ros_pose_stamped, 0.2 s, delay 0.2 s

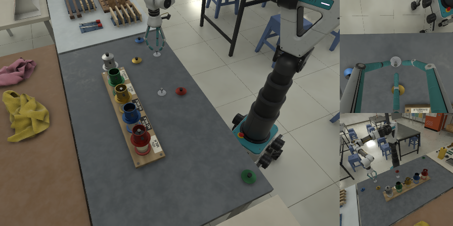R 237 -664 57, 0 0 -100, 81 59 0, 39, tips 0 -26 200, 23 13 200, -22 13 200. Base. Camera 998 183 860, -44 -44 -78, -69 73 -2
pose: {position: {x: 0.2371, y: -0.6636, z: 0.0574}, orientation: {x: 0.454, y: 0.891, z: 0.001, w: 0.002}}
gripper: {position: 0.0393}
thumb: {thumb_x: 0.0000, thumb_y: -0.0260, thumb_z: 0.1996}
index: {index_x: 0.0226, index_y: 0.0130, index_z: 0.1996}
middle: {middle_x: -0.0224, middle_y: 0.0131, middle_z: 0.1997}
base: {forward: 0.0000, left: 0.0000, turn_left: 0.000}

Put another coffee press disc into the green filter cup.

pose: {position: {x: 0.2344, y: -0.6655, z: 0.0515}, orientation: {x: 0.454, y: 0.891, z: 0.000, w: 0.002}}
gripper: {position: 0.0392}
thumb: {thumb_x: 0.0000, thumb_y: -0.0252, thumb_z: 0.1996}
index: {index_x: 0.0228, index_y: 0.0131, index_z: 0.1996}
middle: {middle_x: -0.0219, middle_y: 0.0129, middle_z: 0.1997}
base: {forward: -0.0002, left: 0.0000, turn_left: 0.000}
